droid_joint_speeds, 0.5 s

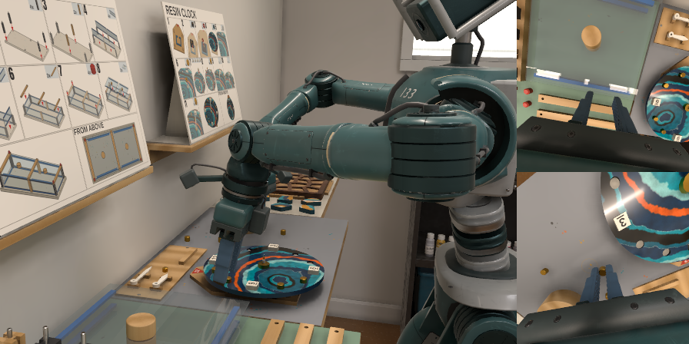R joints 95 27 -111 100 -88 71 -94, 442 -91 69, -1 0 -100, 25 97 -1, 13. L joints 120 82 -124 126 -97 75 43, 384 347 141, 20 -1 -98, -1 -100 0, 35. Torso joints 441. Base. Camera 149 1116 482, 23 -95 -22, -97 -24 2

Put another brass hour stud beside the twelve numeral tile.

[-0.13, -0.66, 0.13, -0.69, 0.10, 0.09, -0.02, 1.00, 0.00, 0.00, 0.00, 0.00, 0.00, 0.00, 0.00, 0.68, 0.000, 0.000, 0.000, 0.000]
